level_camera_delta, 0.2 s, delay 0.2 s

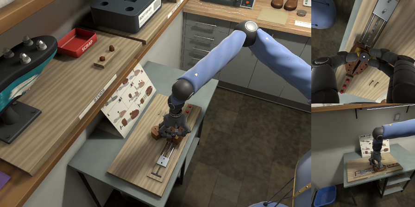R 67 1064 727, -1 100 0, -100 -1 5, 27, tips 0 -25 158, 15 23 160, -15 24 159. Base. Camera 1150, -2 74 67, 100 3 0

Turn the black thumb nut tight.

R500498500501456500499t500500500i500500500m500500500 B500500500
